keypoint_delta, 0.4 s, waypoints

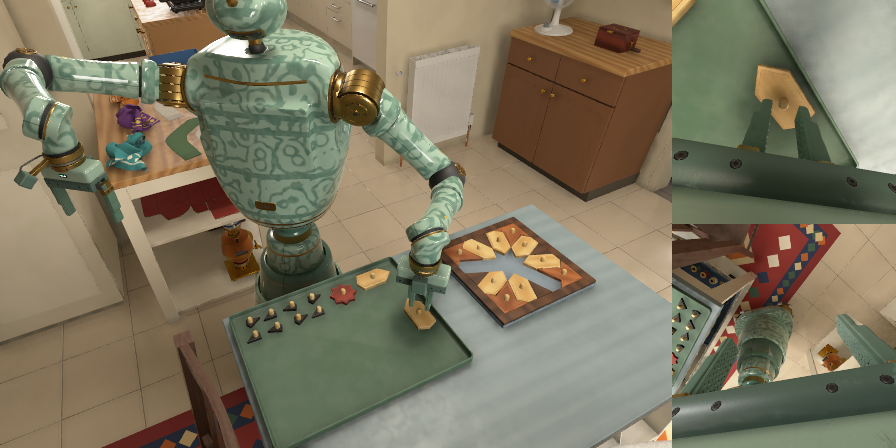R -537 549 739, 0 100 0, -97 0 26, 110. L 160 818 695, 0 100 0, 93 1 -37, 27. Base. Camera 1670, -3 63 77, 100 5 0

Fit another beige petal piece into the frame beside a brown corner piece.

R500499500500501500500501500 L499522500502500500502500500 B500500500
